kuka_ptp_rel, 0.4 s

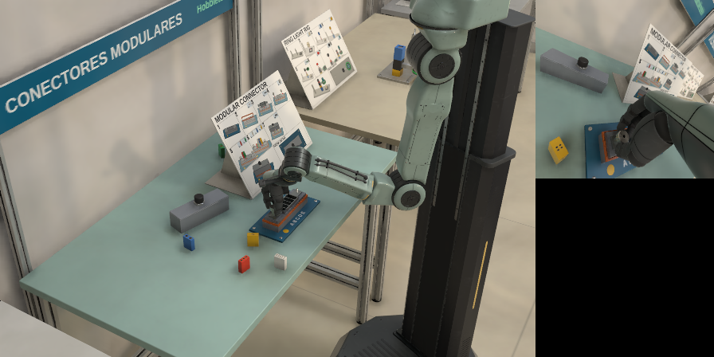R joints 27 -1 118 -38 -105 65, 382 -285 84, 1 -1 -100, -27 -96 1, 18, tips 17 37 148, 31 74 149, 7 74 149, -14 52 67. Torso joints 732. Base. Camera 1388 1145 1335, -47 -69 -55, -82 57 -1

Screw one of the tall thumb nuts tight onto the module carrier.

PTP_REL {A1 -0.07, A2 0.16, A3 -0.16, A4 -0.14, A5 -0.36, A6 -0.10}
GRIP(25.2)
SET_thumb({thumb_x 0.6, thumb_y -5.8, thumb_z -0.2})
SET_index({index_x 0.2, index_y 6.0, index_z 0.2})
SET_middle({middle_x 0.4, middle_y 5.6, middle_z 0.1})
SET_ring({ring_x 0.0, ring_y -1.0, ring_z 2.0})
